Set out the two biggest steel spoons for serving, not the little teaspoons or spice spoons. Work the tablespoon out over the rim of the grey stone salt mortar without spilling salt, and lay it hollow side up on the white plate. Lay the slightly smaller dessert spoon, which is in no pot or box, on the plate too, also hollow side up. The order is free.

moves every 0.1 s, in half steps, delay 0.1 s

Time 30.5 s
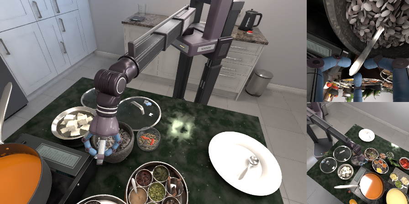C541 R466620316485588454595499469030t500477633i518512631m479512633e484566368

R496500495t500508500i494495501m508495500
Rt500502498i495496497m506497496
Rt500507494i488492491m511493490
Rt500513490i484490486m517490484
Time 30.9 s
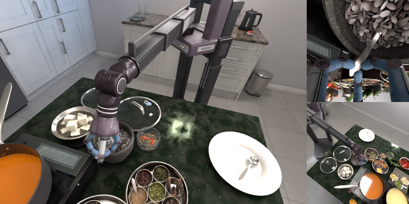C541 R466620316485588454595500469012t500485632i511508631m489507631e484566368

Rt500513491i487491489m514491488
Rt500511494i491493495m509493494
Rt500509495i493494495m508494495
Rt500506498i493494495
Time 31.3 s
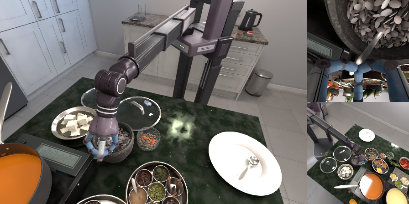C541 R466620316484587453595500469001t500491628i506505628m494505628e484566368

Rt500507498i492493494m509494494
hold
hold
Rt500506498i493494495m507495495
